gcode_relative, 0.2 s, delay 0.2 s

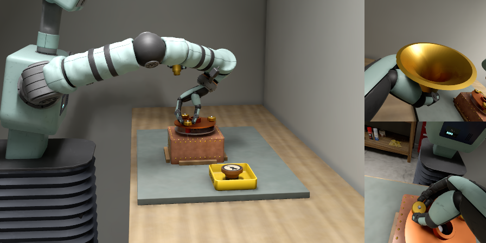R 493 -161 981, -9 -45 -89, -92 37 -10, 19, tips 12 21 104, 20 53 106, 5 53 104. L 498 304 1079, 0 -95 -31, -100 0 0, 27, tips 13 -19 104, 20 -58 105, 5 -60 105. Base. Camera 349 -1661 1363, 8 97 -25, 100 -9 -1

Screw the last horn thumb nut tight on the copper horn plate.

T1 G91 G1 X0.4 Y0.1 Z0.4 A0.0 B-0.4 C-4.4 S0.1
T1 M100 (index) 0.1 -2.0 -1.0
T2 G91 G1 X0.0 Y0.0 Z0.0 A0.0 B0.0 C0.0 S12.3
